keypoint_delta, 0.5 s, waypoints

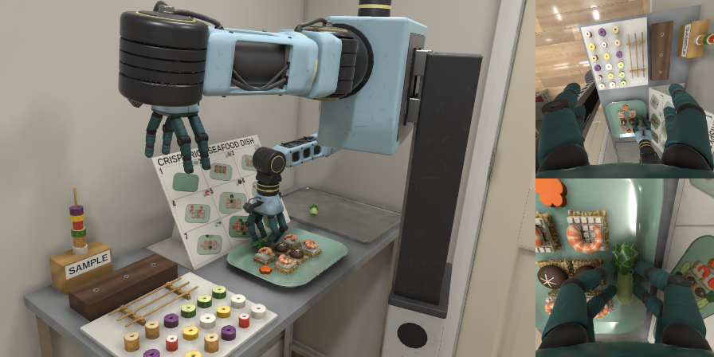R 15 523 1109, 0 100 0, -79 0 61, 23, tips 19 -19 131, 19 20 131, -19 19 131, -19 -19 131. L -162 215 796, 0 100 0, -70 0 71, 112, tips 19 66 131, 19 -66 131, -19 -66 131, -19 66 131. Base. Camera 560, 1 30 95, 100 -4 0

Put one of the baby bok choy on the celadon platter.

R501514502503499496496499503t500498500i500502500m500502500r500498500 L500500500501500500501500500 B500500500
